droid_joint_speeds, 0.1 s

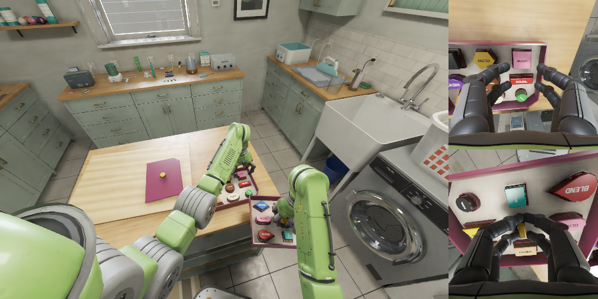R joints -13 -37 85 71 103 166 19, 420 -139 117, 0 0 -100, -12 99 0, 0, tips 19 -6 143, 18 6 144, -18 12 146, -18 -13 146. L joints -11 20 49 35 144 122 -89, 631 54 77, 6 -11 -99, 50 -85 12, 43, tips 18 30 146, 18 -30 147, -18 -29 146, -18 29 146. Torso joints 773. Base. Head 15 45. Camera 130 3 742, 67 19 -71, 26 -97 -1

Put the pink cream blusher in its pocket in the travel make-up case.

[0.00, 0.00, 0.00, -0.01, 0.00, 0.00, 0.00, 1.00, 0.000, 0.000, 0.000, 0.000, 0.000, 0.000, 0.000, 0.000, 0.000, 0.000, 0.000, 0.000, 0.18, -0.22, 0.39, 0.04, -0.22, 0.38, -0.14, 0.66, 0.000, 0.000, 0.000, 0.000, 0.000, 0.000, 0.000, 0.000, 0.000, 0.000, 0.000, 0.000, -0.001, 0.000, 0.000, 0.00, 0.00, 0.00]
